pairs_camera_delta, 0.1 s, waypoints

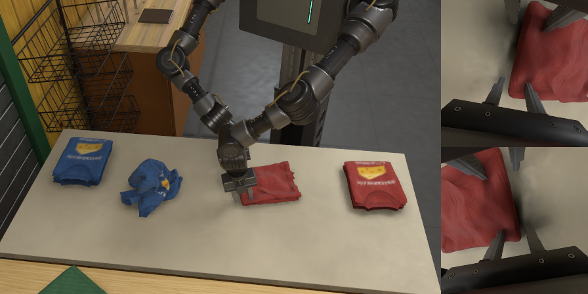R 64 96 1612, 19 73 66, -97 22 3, 42. L 79 174 1530, 17 67 72, 98 -22 -3, 41. Base. Camera 1205, 0 -72 -69

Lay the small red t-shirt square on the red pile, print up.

R: position x=+1 y=+1 z=+1 rotation rx=-0.2 ry=-0.4 rz=+0.1 | L: position x=+0 y=+1 z=+1 rotation rx=-0.1 ry=+0.2 rz=-0.2
